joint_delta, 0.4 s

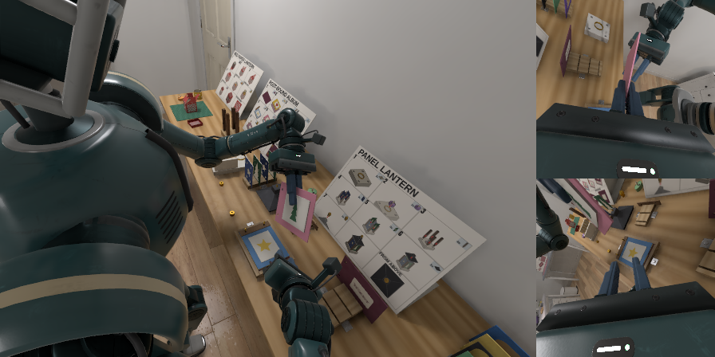R joints 40 64 -69 132 72 -29 -158, 344 -67 191, 24 81 -54, 66 -54 -52, 24. L joints 39 23 -28 105 -87 93 -25, 402 25 281, -22 -80 -56, -94 4 33, 4. Torso joints 473. Base. Camera 164 -336 714, 31 69 -66, 93 -35 7

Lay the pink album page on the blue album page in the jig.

R588395538493529435546500 L431569642439715567433497 B500500500
